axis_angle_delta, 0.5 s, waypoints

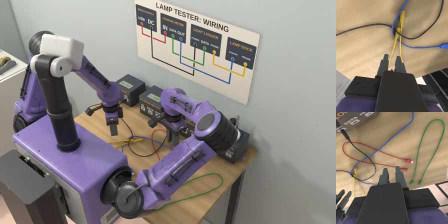R 434 -90 132, 0 0 -100, -20 -98 0, 21. L 370 180 73, 0 0 -100, -65 -76 1, 21. Base. Camera -326 -681 1104, 59 48 -65, 63 -78 0

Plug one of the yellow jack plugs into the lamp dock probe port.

right position: 0.0 -0.1 0.0
left position: -0.8 0.6 -6.0; rotation: 0.08 -0.09 -0.99 3.4
base: 0.0 0.0 0.0
